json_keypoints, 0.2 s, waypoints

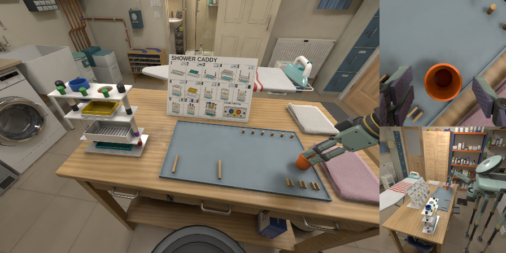R 599 -361 103, 24 24 -94, 70 -71 -1, 70. Base. Head 8 42. Camera 238 12 491, 73 10 -68, 14 -99 0
{"arm": {"points": [570.0, -390.0, 216.0, 567.0, -328.5, 103.5, 630.2, -392.9, 102.9]}, "base": [0.0, 0.0, 0.000], "head": [0.141, 0.741]}

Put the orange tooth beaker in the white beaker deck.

{"arm": {"points": [570.4, -389.8, 189.6, 575.8, -337.4, 77.0, 621.9, -383.5, 76.6]}, "base": [-0.3, -0.2, 0.000], "head": [0.142, 0.741]}
